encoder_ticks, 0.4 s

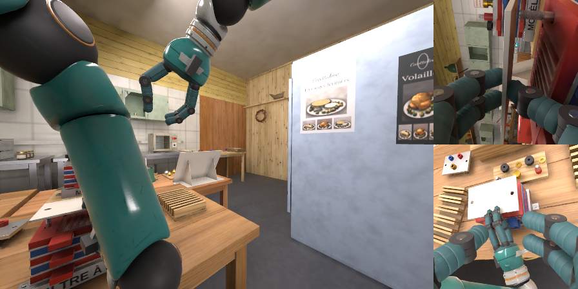R joints 136 41 -104 89 -51 34 -57, 512 128 357, 29 61 -74, 58 -73 -37, 30, tips 0 -24 145, 12 23 147, -12 23 146. L joints 109 18 -141 99 -120 114 -10, 508 274 147, 58 81 8, 6 6 -100, 0, tips 0 7 144, 12 -7 146, -12 -8 146. Torso joints 471. Base. Head 1 1. Camera 198 1 293, 100 1 -3, 1 -100 0
3590,2514,859,3066,1470,2434,1397,30,0,-24,145,12,23,147,-12,23,146,3291,2254,442,3169,680,3347,1936,0,0,7,144,12,-7,146,-12,-8,146,471,0,0,2048,2057,2064

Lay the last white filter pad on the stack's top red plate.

3592,2515,859,3066,1470,2434,1398,30,0,-24,145,12,23,147,-12,23,146,3314,2286,468,3209,684,3293,1909,0,0,-12,133,12,11,137,-12,9,138,471,0,0,2048,2057,2064
